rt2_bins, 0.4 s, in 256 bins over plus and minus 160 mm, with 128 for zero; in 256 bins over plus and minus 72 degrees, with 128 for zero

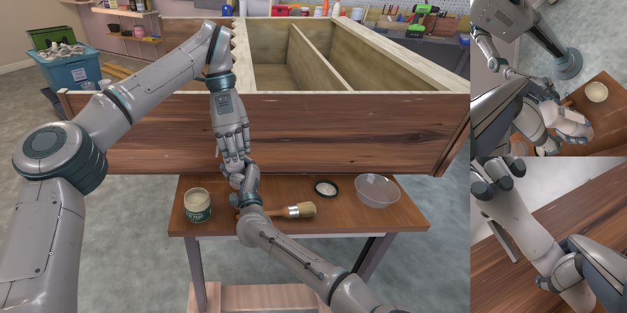R 660 300 139, 38 92 -7, 87 -33 38, 28, tips 18 25 124, 24 70 122, 3 66 125, -12 72 119, -27 79 107. L 593 272 260, 39 4 -92, 78 52 35, 79, tips 8 -1 122, 21 -95 122, 4 -95 123, -13 -96 119, -28 -95 102. Camera 129 37 615, 72 33 -61, 42 -91 0

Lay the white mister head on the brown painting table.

0 128 128 128 128 128 128 220 128 128 128 128 128 128 128 128 128 128 128 128 128 128 128 128 129 128 151 137 74 38 128 128 128 128 128 128 128 128 128 128 128 128 128 128 128
